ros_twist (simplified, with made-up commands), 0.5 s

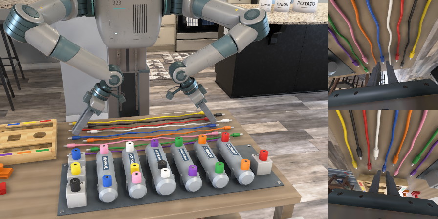R 479 -259 41, 0 -57 -82, 100 1 0, 19. L 479 287 41, 0 57 -82, -100 0 0, 20. Base. Camera 1650 -176 692, -88 19 -44, 21 98 2

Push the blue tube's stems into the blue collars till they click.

right_twist: {linear: {x: 0.000, y: -0.001, z: -0.042}, angular: {x: 0.00, y: 0.00, z: 0.00}}
right_gripper: {position: 0.019}
left_twist: {linear: {x: 0.000, y: -0.001, z: -0.043}, angular: {x: 0.00, y: 0.00, z: 0.00}}
left_gripper: {position: 0.020}
cmd_vel: {linear: {x: 0.000, y: 0.000}, angular: {z: 0.000}}
